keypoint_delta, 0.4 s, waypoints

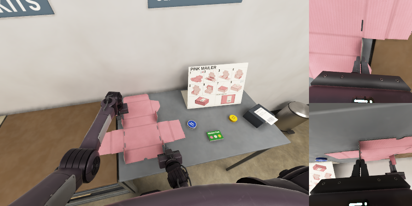R 57 710 264, -18 56 81, -98 -1 -21, 3. L -217 720 467, -2 100 7, -98 0 -20, 3. Base. Head -12 50. Camera 772, 0 77 63, 100 0 0

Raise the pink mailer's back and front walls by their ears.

R496491508500514490508514492 L498498494496500508504500510 B500500500
